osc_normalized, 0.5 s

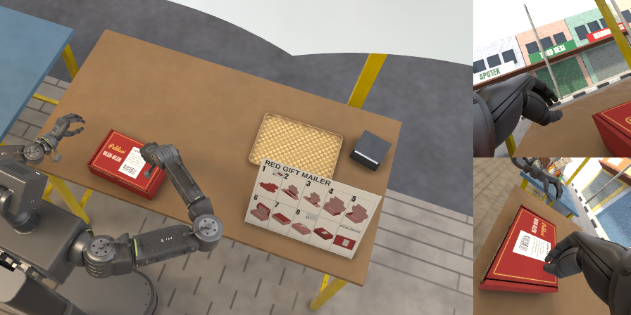R 478 -96 960, 1 3 -100, 37 93 4, 3, tips 13 32 105, 18 47 106, 3 47 105, -11 47 102, -23 49 92. L 500 214 949, 72 -37 -59, -67 -11 -74, 16, tips 13 -25 104, 18 -54 106, 3 -53 105, -10 -54 102, -24 -55 91. Base. Camera -116 -658 2533, 43 16 -89, 43 -90 4

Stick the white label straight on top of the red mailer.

[0.029, -0.068, 0.035, 0.000, 0.000, 0.000, 0.94, 0.000, 0.000, 0.000, 0.000, 0.000, 0.000, 0.000, 0.000, 0.000, 0.000, 0.000, 0.000, 0.000, 0.000, 0.000, 0.000, 0.000, 0.000, 0.000, 0.000, 0.000, 0.59, 0.000, 0.000, 0.000, 0.000, 0.000, 0.000, 0.000, 0.000, 0.000, 0.000, 0.000, 0.000, 0.000, 0.000, 0.000, 0.000, 0.000, 0.000]
